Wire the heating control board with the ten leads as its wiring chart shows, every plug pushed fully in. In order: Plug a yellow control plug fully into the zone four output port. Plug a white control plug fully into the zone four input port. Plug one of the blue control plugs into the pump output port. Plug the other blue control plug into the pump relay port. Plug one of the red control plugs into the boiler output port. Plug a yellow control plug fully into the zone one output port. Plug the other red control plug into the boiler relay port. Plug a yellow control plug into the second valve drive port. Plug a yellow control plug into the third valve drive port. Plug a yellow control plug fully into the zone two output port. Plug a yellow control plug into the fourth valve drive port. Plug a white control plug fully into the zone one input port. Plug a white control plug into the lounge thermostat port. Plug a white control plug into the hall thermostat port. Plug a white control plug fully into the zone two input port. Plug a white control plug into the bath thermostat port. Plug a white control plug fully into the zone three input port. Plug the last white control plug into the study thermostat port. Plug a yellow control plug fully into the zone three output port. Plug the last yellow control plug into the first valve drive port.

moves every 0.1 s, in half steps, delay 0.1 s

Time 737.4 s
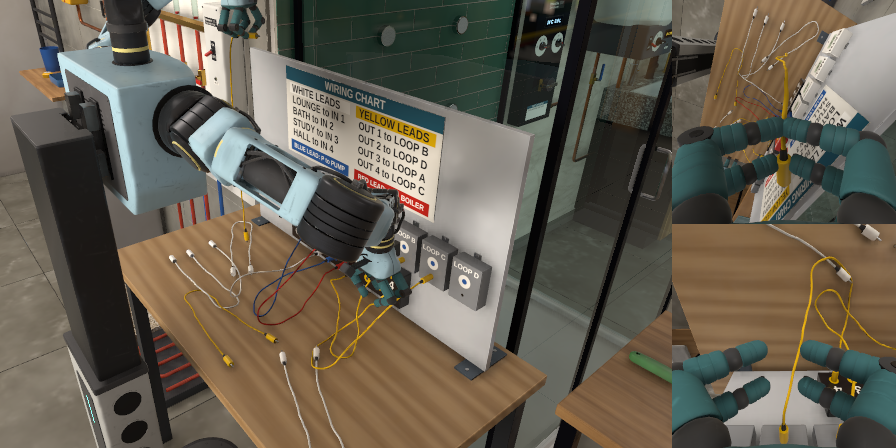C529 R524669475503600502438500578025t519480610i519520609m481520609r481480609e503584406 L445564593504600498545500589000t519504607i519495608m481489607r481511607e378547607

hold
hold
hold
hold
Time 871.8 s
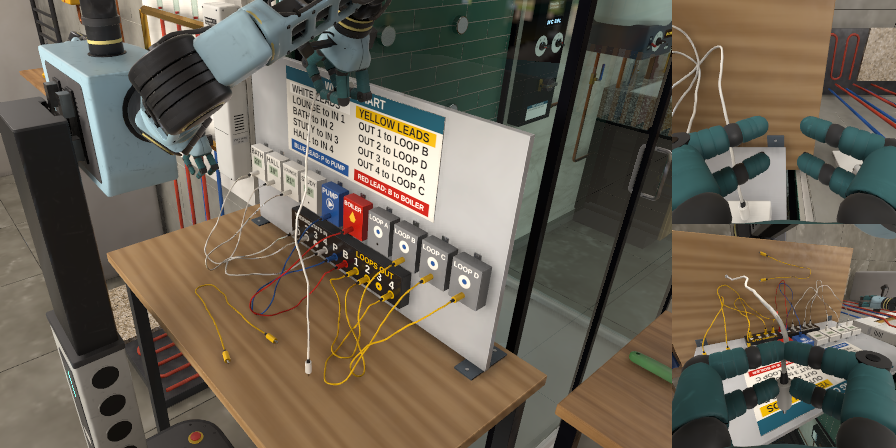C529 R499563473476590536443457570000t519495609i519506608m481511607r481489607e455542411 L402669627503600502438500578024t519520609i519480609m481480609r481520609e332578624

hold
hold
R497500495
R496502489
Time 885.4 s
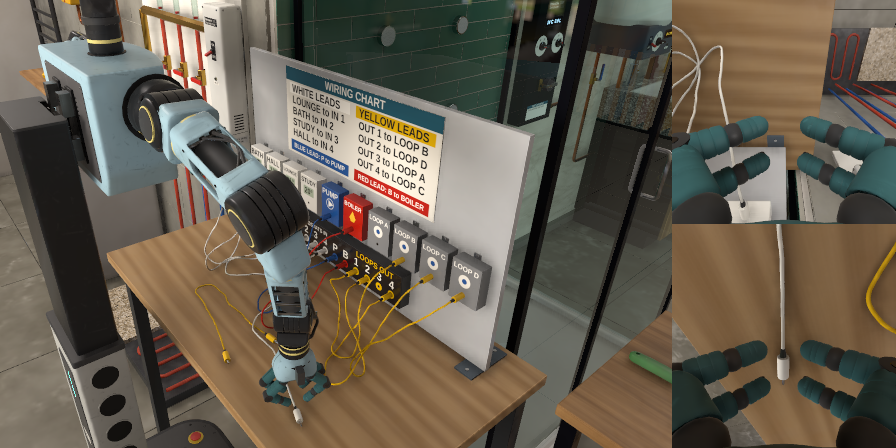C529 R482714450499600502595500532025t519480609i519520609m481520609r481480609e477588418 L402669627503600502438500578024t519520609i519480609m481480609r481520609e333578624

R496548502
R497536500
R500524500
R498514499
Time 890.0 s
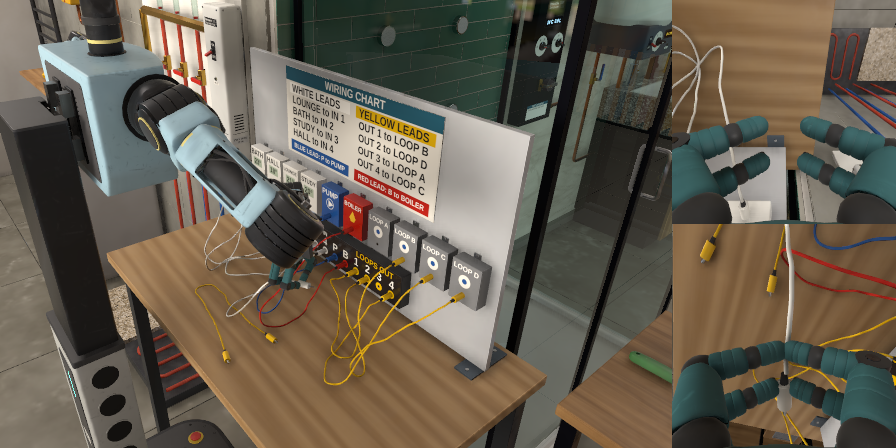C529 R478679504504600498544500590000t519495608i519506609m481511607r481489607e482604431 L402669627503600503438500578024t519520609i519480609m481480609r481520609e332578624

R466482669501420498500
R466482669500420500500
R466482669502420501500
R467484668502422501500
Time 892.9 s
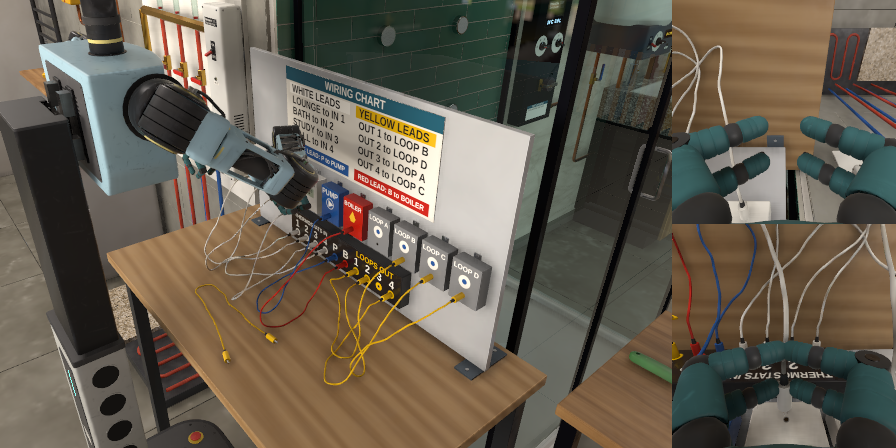C529 R472675579501600501438500579000t519495608i519506608m481511607r481489607e478614502 L402669627503600502438500578024t519520609i519480609m481480609r481520609e332578624

R511498506
R510498503
R511498506
R511496506
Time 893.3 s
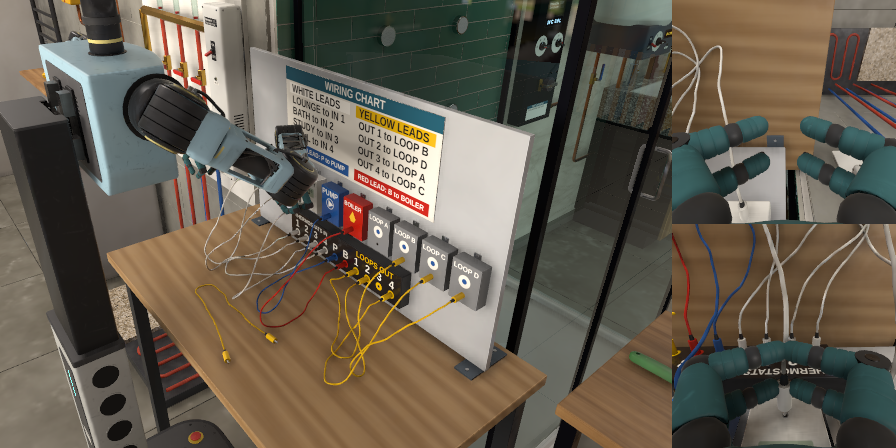C529 R473675580501600501438500579000t519495608i519506608m481511607r481489607e478613503 L402669627503600502438500578024t519520609i519480609m481480609r481520609e332578624

R512496507
R515496507
R518498509
R518498512
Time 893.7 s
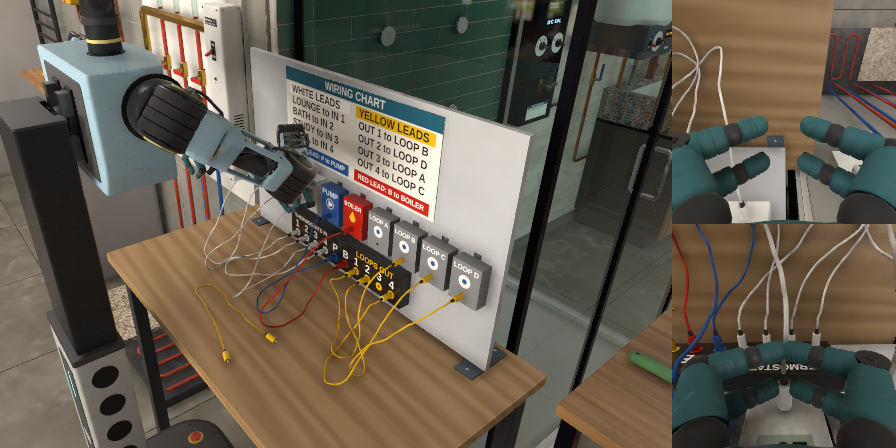C529 R475675581501600501438500578000t519495608i519506608m481511607r481489607e478612504 L401669627504600502438500578024t519520609i519480609m481480609r481520609e332578624

R517498511
R517498508500500500500
R509500502
R501498496
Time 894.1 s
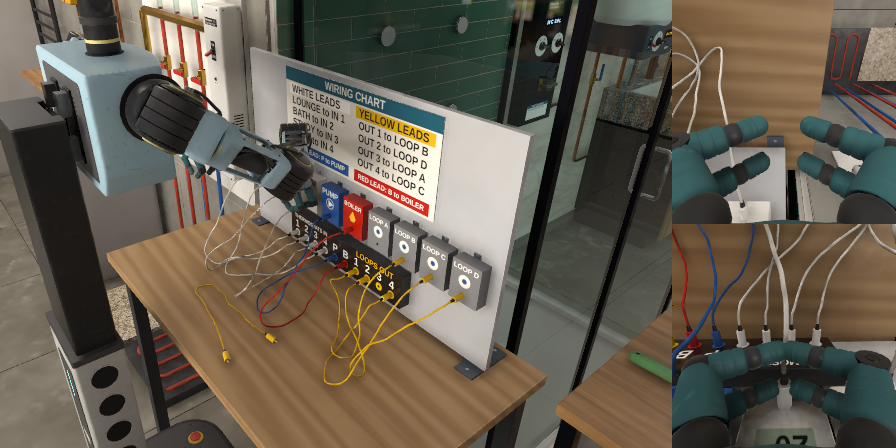C529 R476675582501600501438500578000t519495608i519506608m481511607r481489607e477611506 L401669627504600503438500578024t519520609i519480609m481480609r481520609e333578624

R498500493
hold
hold
hold
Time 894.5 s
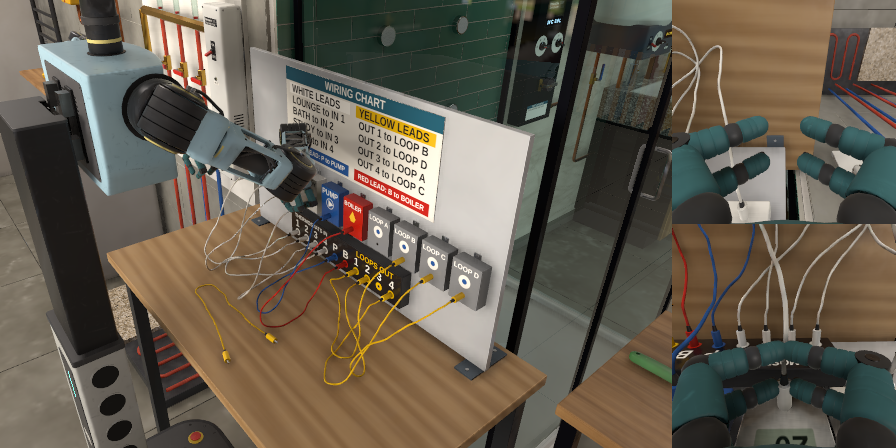C529 R476675582501600501438500578000t519495608i519506608m481511607r481489607e477612505 L402669627503600502438500578024t519520609i519480609m481480609r481520609e333578624

hold
Rt500510491i500484485m500484487r500516487
Rt500501496i500495493m500493494r500507494
Rt500489500i500509499m500504500r500496500
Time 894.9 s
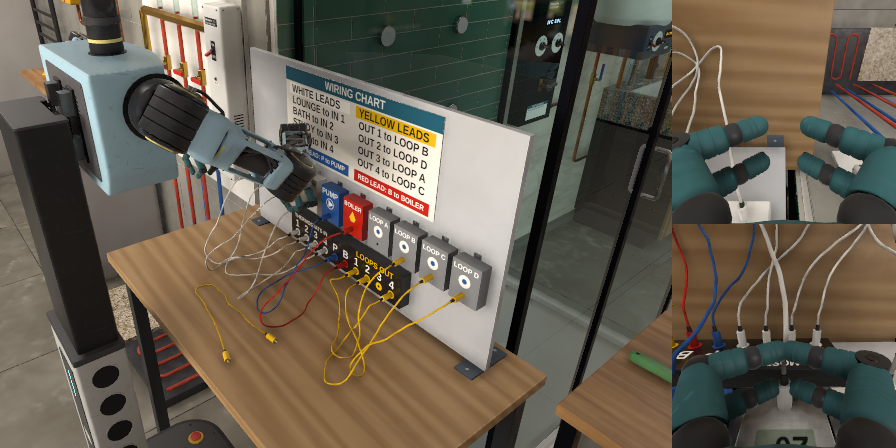C529 R476675582501600501438500578000t519495608i519506608m481512607r481489607e477612505 L402669627504600502438500578024t519520609i519480609m481480609r481520609e332578624

Rt500486501i500514501m500508502r500491502
Rt500487502i500514502m500508501r500491502
Rm500507502
Rm500503500
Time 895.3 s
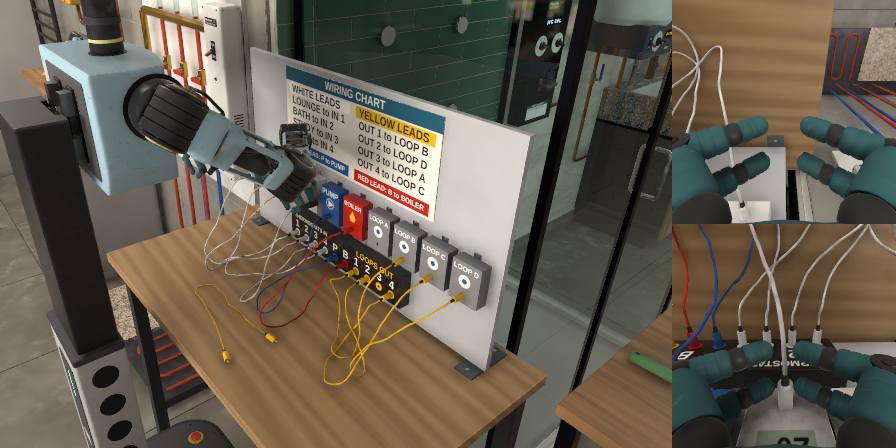C529 R476675582501600501438500578018t519482609i519517608m481518609r481482609e477612505 L402669627504600502438500578024t519520609i519480609m481480609r481520609e332578624

Ri500501500r500499500
Rm500499500
hold
R497494495
R493486492501500498500
R484476482502506497500e514498486
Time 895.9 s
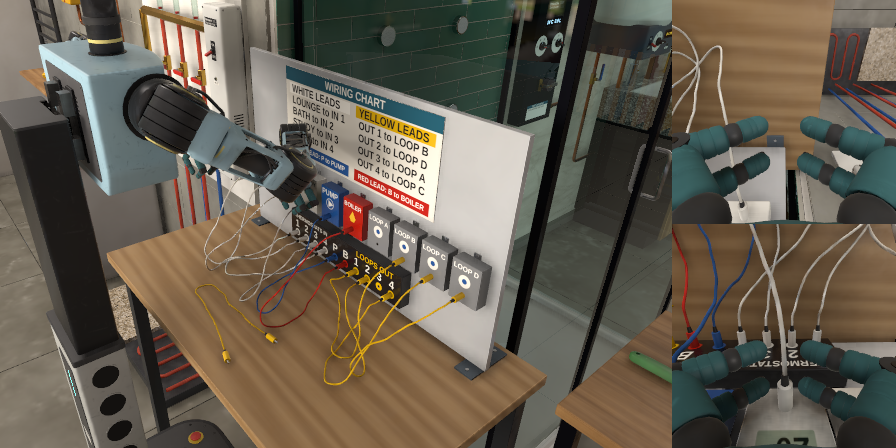C529 R476675582501600501438500578025t519480609i519520609m481520609r481479609e477612505 L402669627503600502438500578024t519520609i519480609m481480609r481520609e332578624

R470466466504514495500
R456474442502534497500
R446496414501558498500
R444522387499576502500
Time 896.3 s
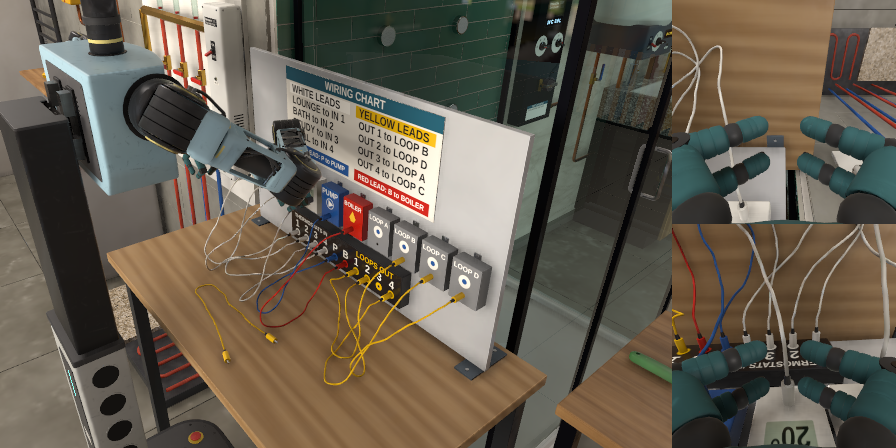C529 R472671578503600503443500582025t519480609i519520609m481520609r481479609e480613500 L402669627504600502438500578024t519520609i519480609m481480609r481520609e332578624

R445540367500588503500
R447546354499592504500
R447550348501592506500
R448550344499592504500
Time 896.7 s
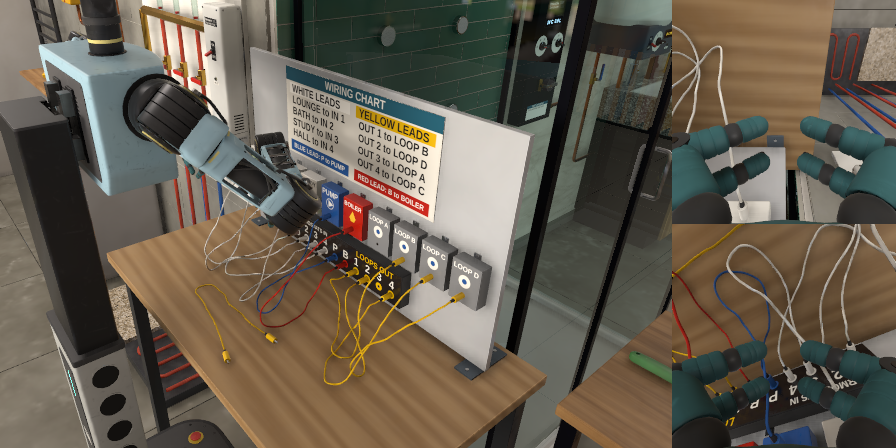C529 R464675559503600502484498599025t519480609i519520609m481520609r481479609e480621484 L402669627504600502438500578024t519520609i519480609m481480609r481520609e332578624

R448550344499592504500
R448550344499594504500
R446550345499592504500
R446550345499592504500
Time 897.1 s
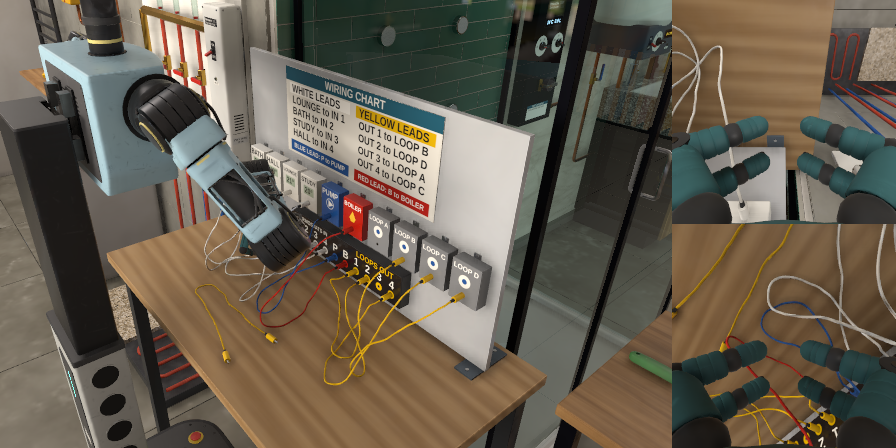C529 R455683535502600501534498594025t519480609i519520609m481520609r481479609e475627461 L402669627504600502438500578024t519520609i519480609m481480609r481520609e332578624

R446548345499592504500e461466362
R448552347500590503500e463452369
R447560351500588503500e466444381
R451572369500574503500
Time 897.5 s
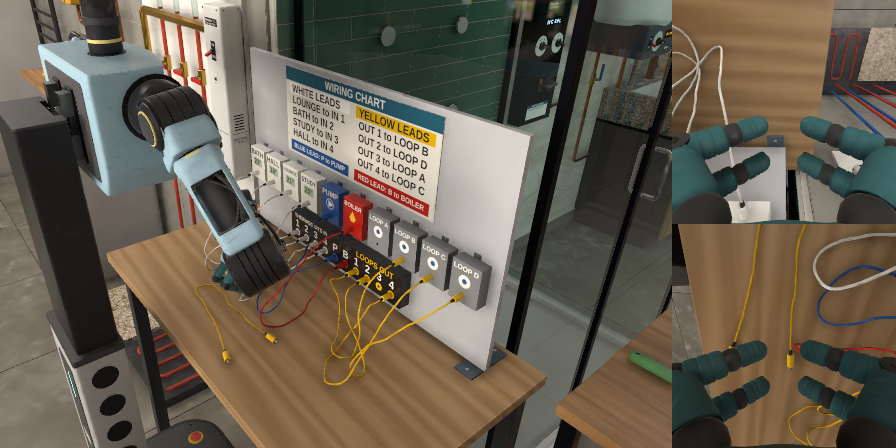C529 R447691511500600501576499565025t519480609i519520609m481520609r481479609e468623438 L402669627504600502438500578024t519520609i519480609m481480609r481520609e332578624

R454586400500552503500
R464586436
R475574465500512500500
R484550482
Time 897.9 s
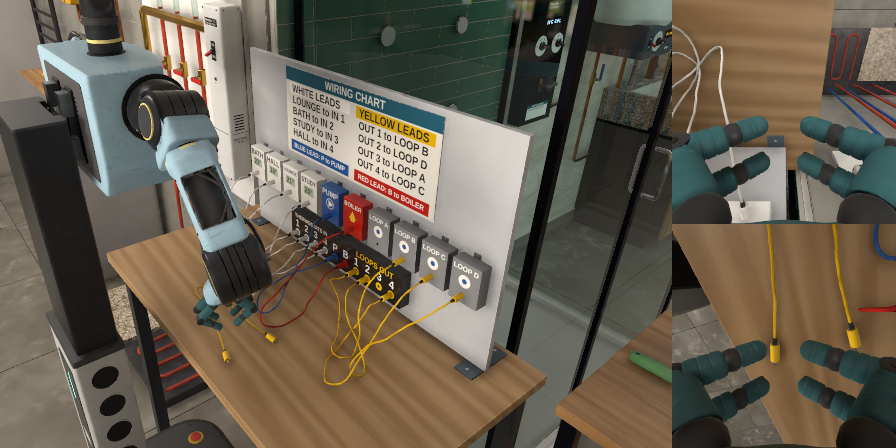C529 R440704493499600502593500536025t519480609i519520609m481520609r481479609e463618426 L402669627503600502438500578024t519520609i519480609m481480609r481520609e333578624

R492526491
hold
hold
hold
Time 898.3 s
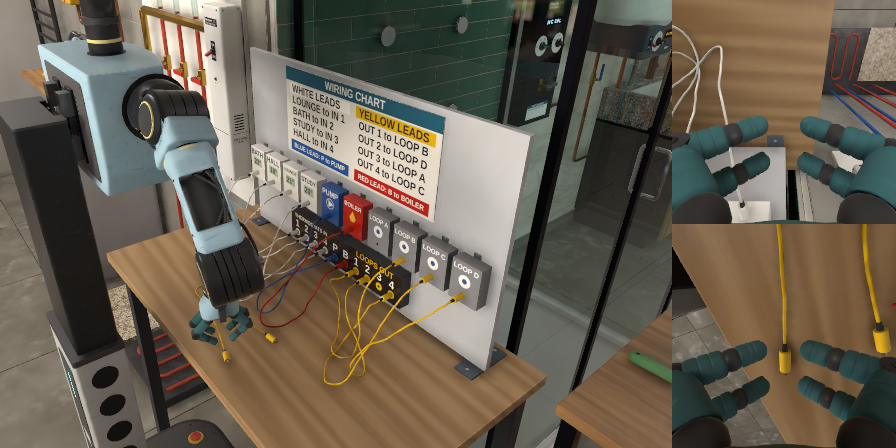C529 R438710491499600501594500535025t519480609i519520609m481520609r481479609e461619427 L402669627503600502438500578024t519520609i519480609m481480609r481520609e333578624

hold
hold
hold
R499500502
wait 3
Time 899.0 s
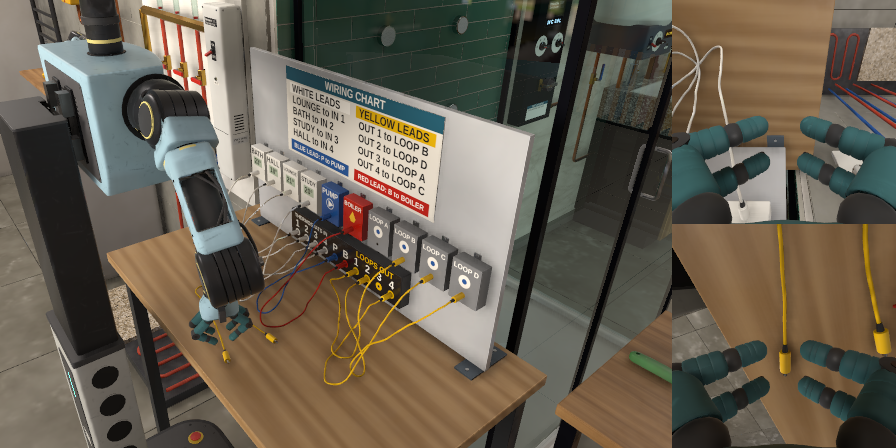C529 R438710492499600502594500535025t519480609i519520609m481520609r481479609e461620427 L402669627503600502438500578024t519520609i519480609m481480609r481520609e333578624

hold
R498508499
R498518499502500501500
R497536500
R499550502
R499554502
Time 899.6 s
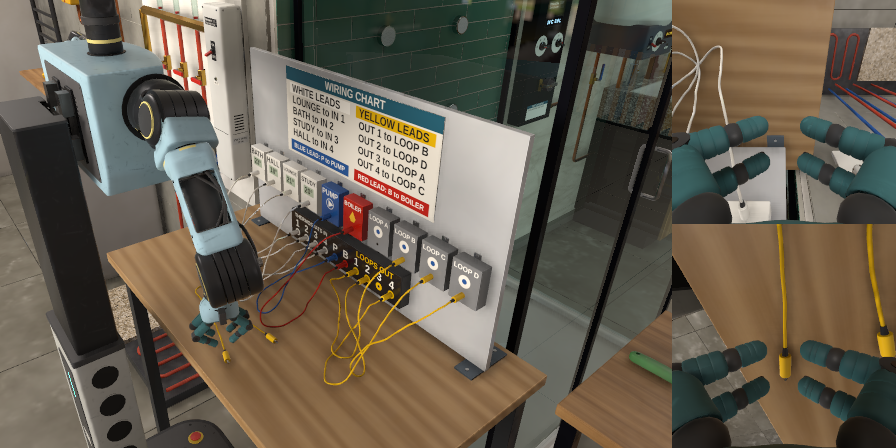C529 R438713492499600502594500535025t519480609i519520609m481520609r481479609e460621427 L402669627503600502438500578024t519520609i519480609m481480609r481520609e333578624

R500548500
R498536499
R498524499
R498514499
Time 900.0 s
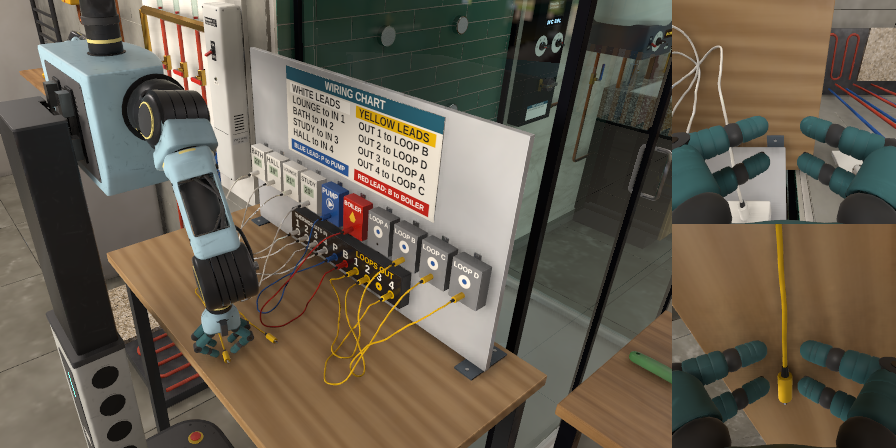C529 R438721492499600502594500535025t519480609i519520609m481520609r481479609e458624430 L402669627503600502438500578024t519520609i519480609m481480609r481520609e333578624

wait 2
Rm500501501r500500501
hold
Rr500501501
Rt500505500i500495500m500496501r500504501
hold
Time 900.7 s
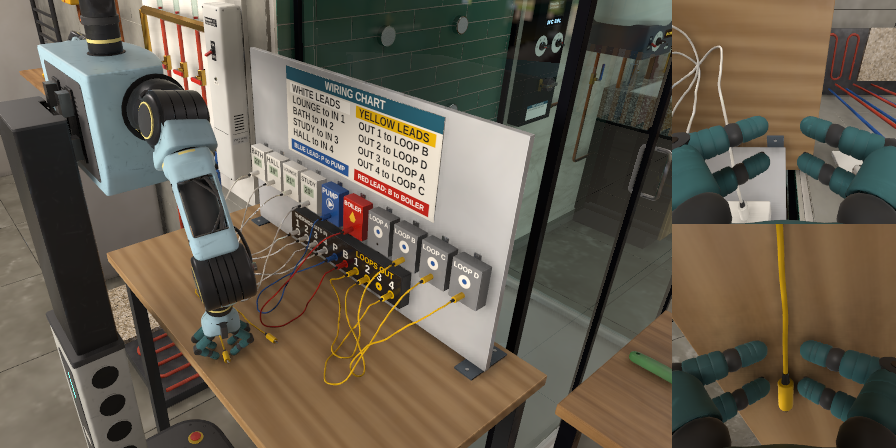C529 R438722492499600502594500535025t519480609i519520609m481520608r481480608e457624431 L402669627503600502438500578024t519520609i519480609m481480609r481520609e333578624

Rt500505500m500496501r500504501
Rt500505500i500495500m500496501r500504501
Rt500505500i500495500m500496501r500504501
Rt500505500m500496501r500504501
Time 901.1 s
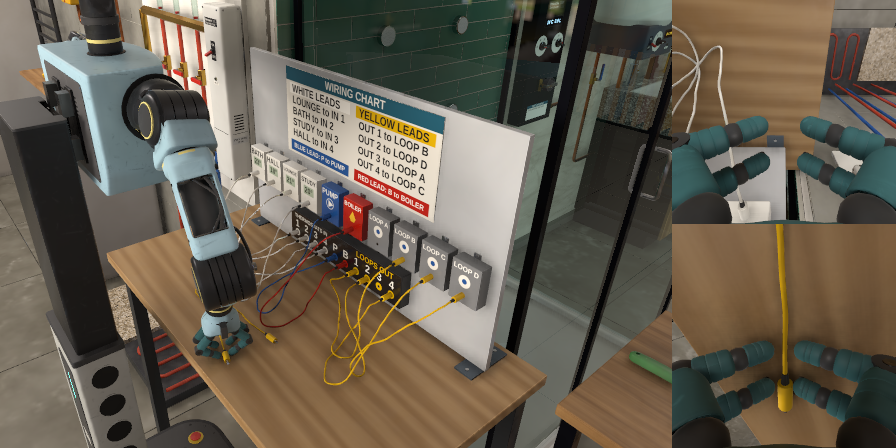C529 R438722492499600502594500535013t519486609i519515609m481515608r481485608e457624431 L402669627504600502438500578024t519520609i519480609m481480609r481520609e333578624

Rt500505500i500495500m500501501r500499501
Rt500505501i500495501
Rt500505500
Rt500505500i500495500
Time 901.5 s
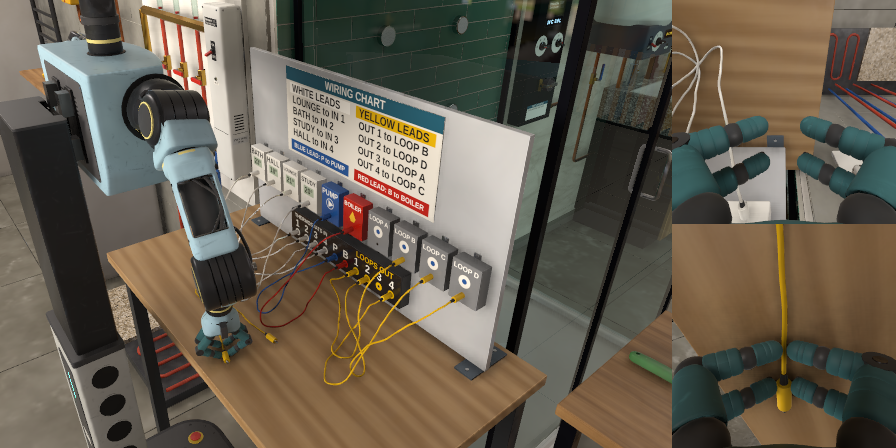C529 R438722492499600502594500535001t519492609i519509609m481513608r481486608e457624431 L402669627504600502438500578024t519520609i519480609m481480609r481520609e333578624

Rt500505500i500495500
Rt500502500i500497500
Rt500505495i500492493m500492495r500508495
Rt500510490i500484486m500484488r500516488
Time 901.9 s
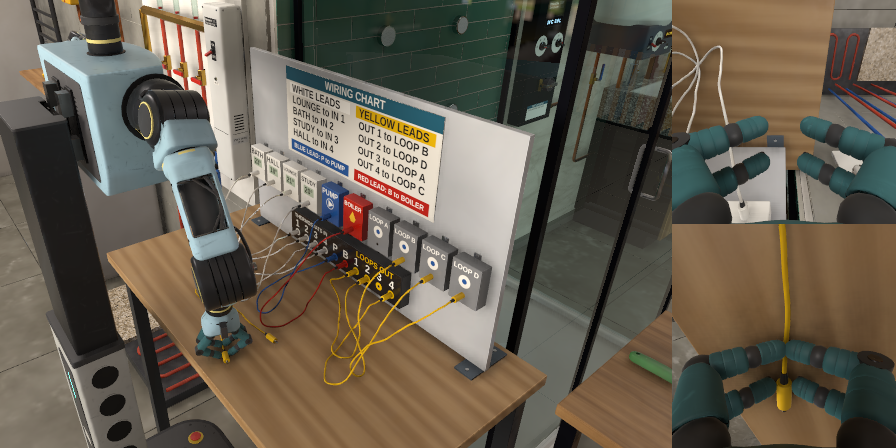C529 R438722492499600502594500535000t519495610i519508610m481515609r481485609e457624430 L402669627504600502438500578024t519520609i519480609m481480609r481520609e333578624

Rt500514487i500480480m500480483r500520483
Rt500513488m500482485
Ri500481482r500518485
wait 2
R502492501500496500500
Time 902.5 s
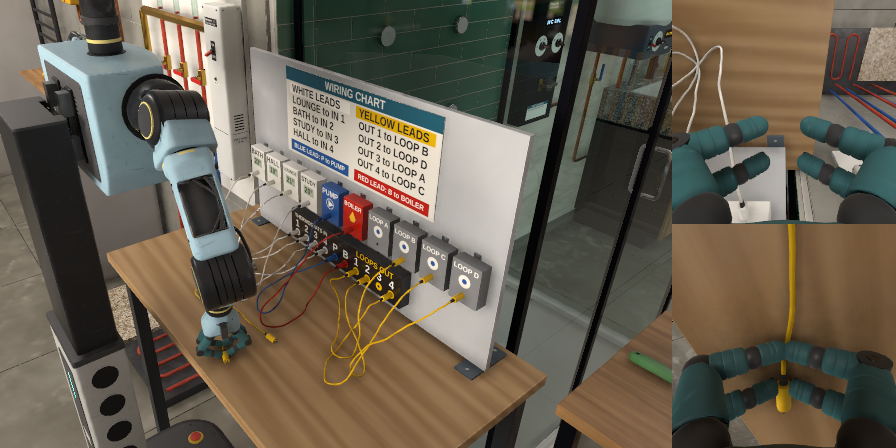C529 R438722492499600502594500535000t519495608i519507608m481511607r481488607e457624431 L402669627504600502438500578024t519520609i519480609m481480609r481520609e333578624

R503478505498492499500
R506452512495486496500
R510428523494478495500
R515402540494468498500e536492513
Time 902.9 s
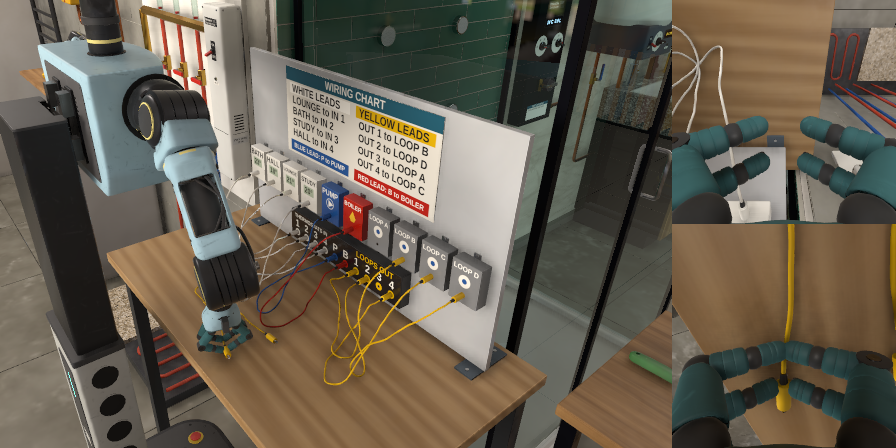C529 R438718494500600501592500539000t519496608i519507608m481511607r481488607e458624431 L402669627503600502438500578024t519520609i519480609m481480609r481520609e333578624

R522382559497458500500e545492523
R530372575502450504500e554492532
R537368583505446507500
R539368589508444509500
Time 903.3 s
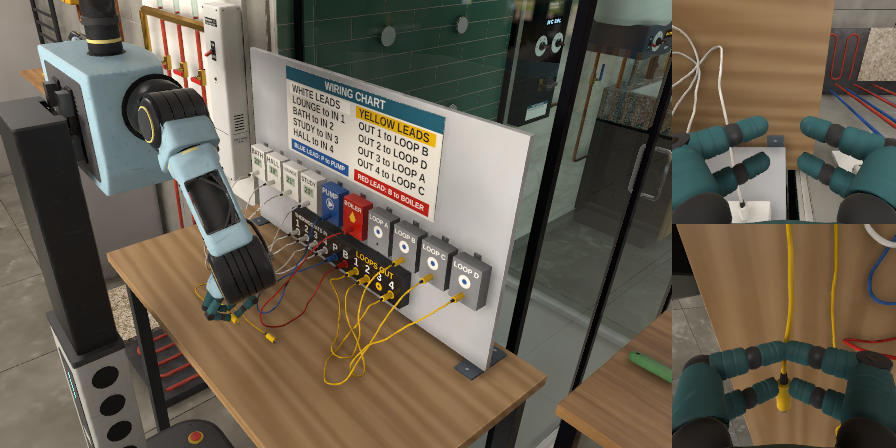C529 R442700503500600500581500559000t519496608i519507608m481511607r481488608e464623433 L402669627503600502438500578024t519520609i519480609m481480609r481520609e333578624

R540366591510444510500
R539366592508444512500
R538364591510442513500
R533360587508440512500
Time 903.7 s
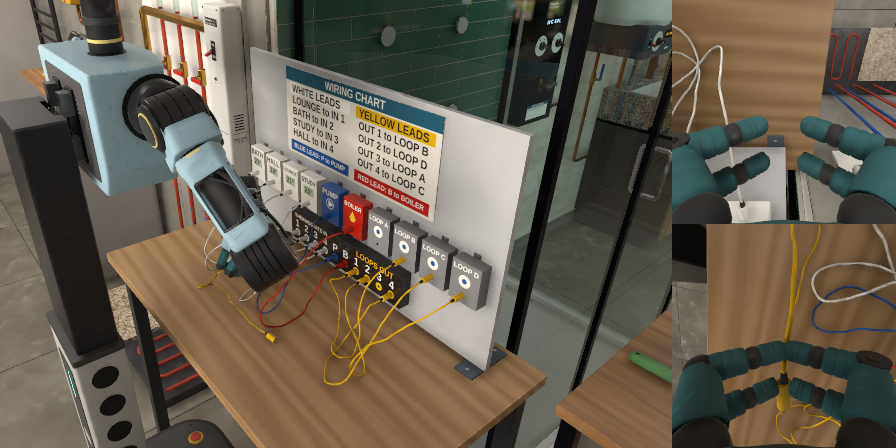C529 R448679518493600504560501580000t519496608i519507608m481511607r481488607e473622441 L402669627503600502438500578024t519520609i519480609m481480609r481520609e333578624

R528356581508440512500
R517348569507438511500e566470603
R502342555504436511500e584438607
R487338538503434510500e594404607
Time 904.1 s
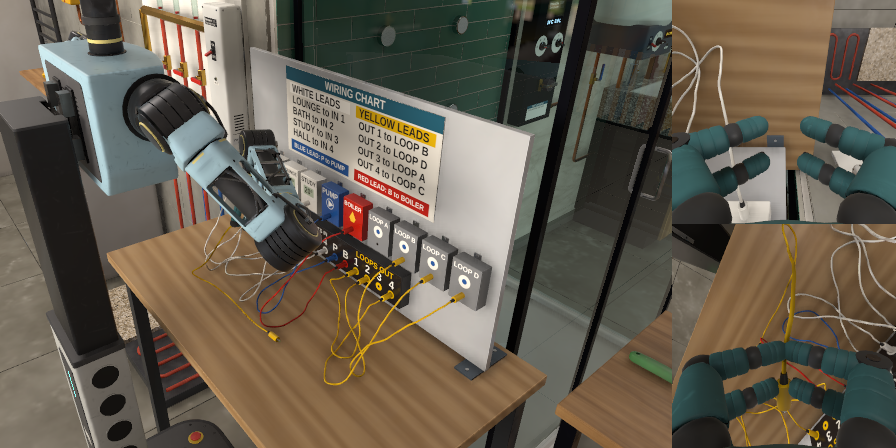C529 R452656531486599505531500595000t519496608i519506608m481511607r481489607e481621455 L402669627503600502438500578024t519520609i519480609m481480609r481520609e332578624

R473336525501434511500e589380604
R460338509500434510500e578364595
R448340497498436509500e564354587
R446340488498438509500e546336580
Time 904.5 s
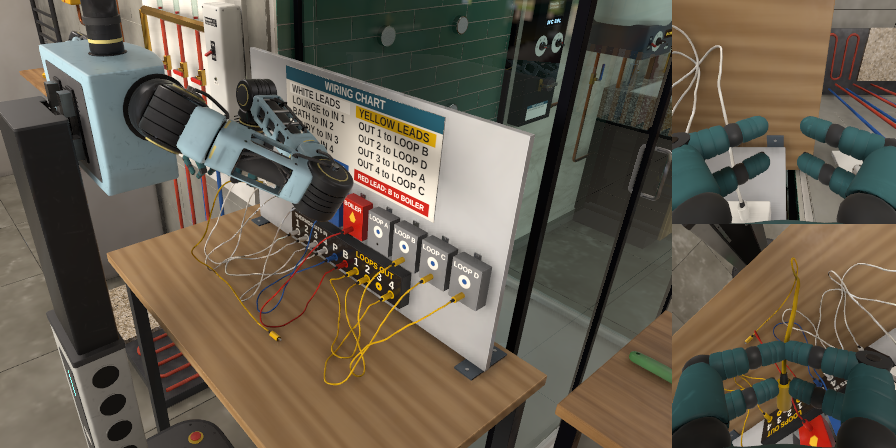C529 R448631535480598500495499600000t519496608i519506608m481511607r481489607e495604472 L402669627503600502438500578024t519520609i519480609m481480609r481520609e332578624

R447340483498438506500e531336568
R458340482498440503500e514338560
R468342482499444502500e498340542
R480354484498452499500e490350523
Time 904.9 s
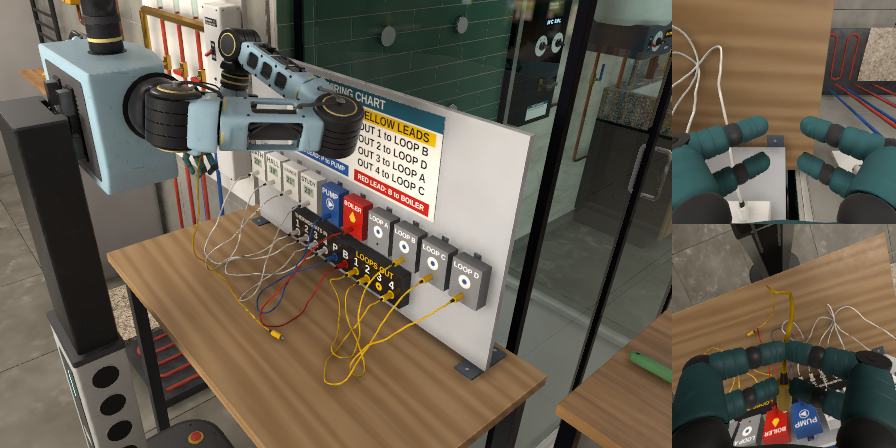C529 R441606534480598493463499593000t519496608i519506608m481511607r481489607e501579483 L402669627503600502438500578024t519520609i519480609m481480609r481520609e332577624

R486368486500460500500e482378516
R492390488500470500500e481402505
R495412491500478500500e482422501
R497428495501484498500e483438499
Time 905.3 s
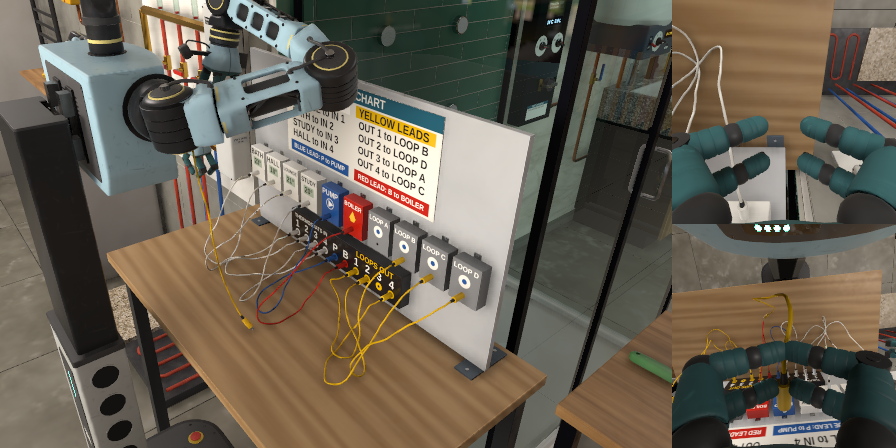C529 R439585532483598489444500583000t519496608i519506608m481511607r481489607e499558487 L402669627503600502438500578024t519520609i519480609m481480609r481520609e332578624

R497434495501488498500
R497434495501492498500
R497432495501494498500
R497430495
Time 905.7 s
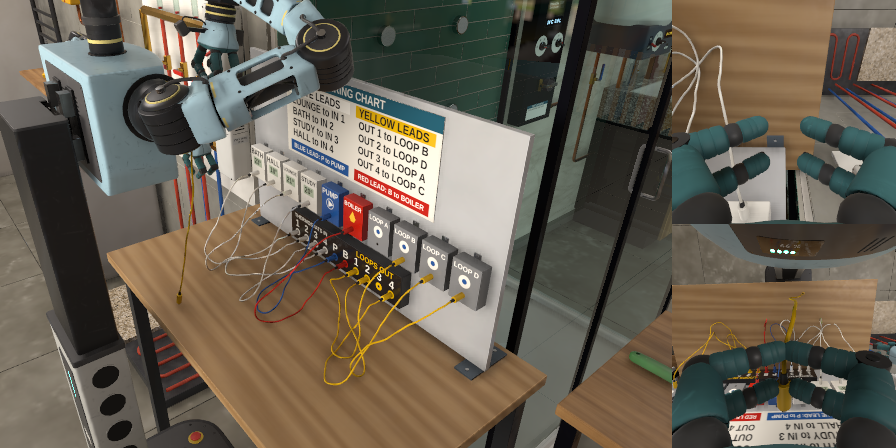C529 R438575532484598488439500579000t519496608i519506608m481511607r481489607e497549487 L402669627503600502438500578024t519520609i519480609m481480609r481520609e332578624

R499432494500496500500e482458501
R499446494e482458494
R499460494e486464489
Re491478493
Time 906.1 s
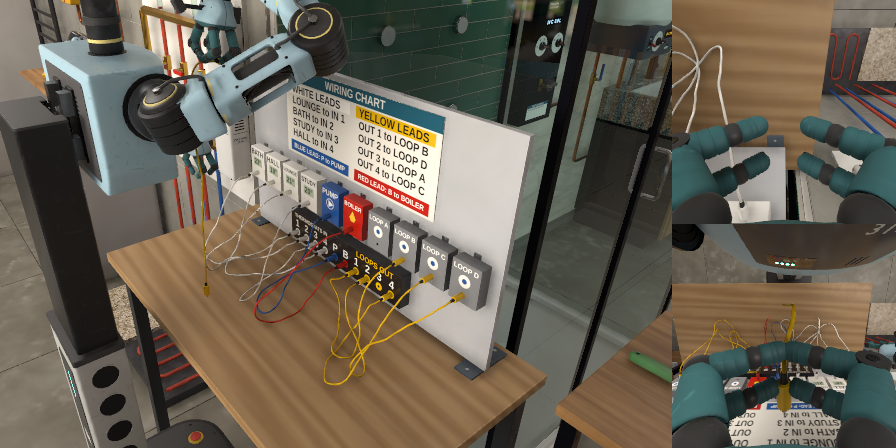C529 R438564532485598488437500578000t519496608i519506608m481511607r481489607e494543487 L402669627503600502438500578024t519520609i519480609m481480609r481520609e332578624

hold
R500496497
hold
hold
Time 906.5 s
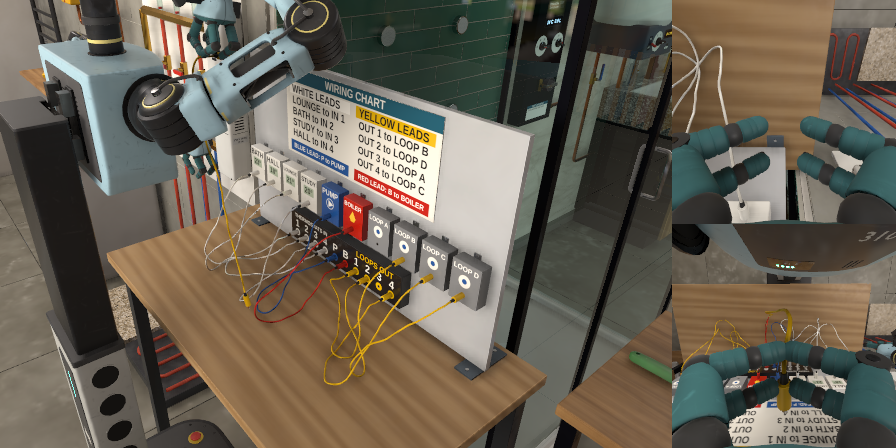C529 R438563532485598488437500578000t519496608i519506608m481511607r481489607e493540486 L402669627503600502438500578024t519520609i519480609m481480609r481520609e332578624

hold
hold
hold
R501500493
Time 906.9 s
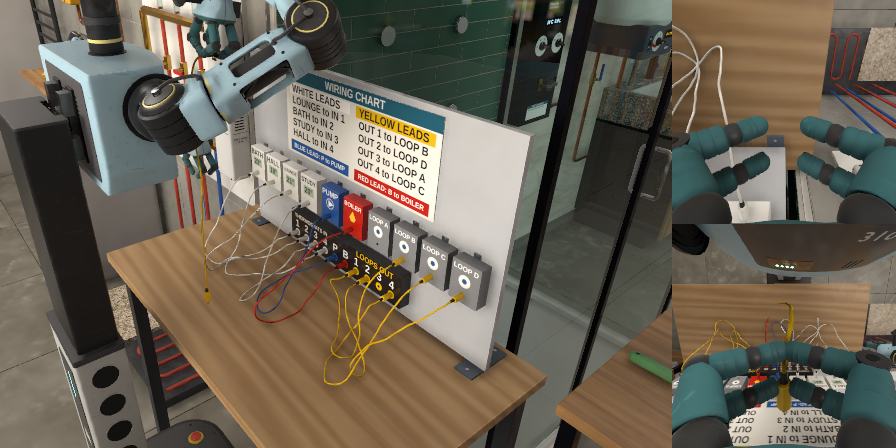C529 R438563532485598488437500578000t519496608i519506608m481511607r481489607e493540486 L402669627503600502438500578024t519520609i519480609m481480609r481520609e332578624

hold
hold
hold
hold
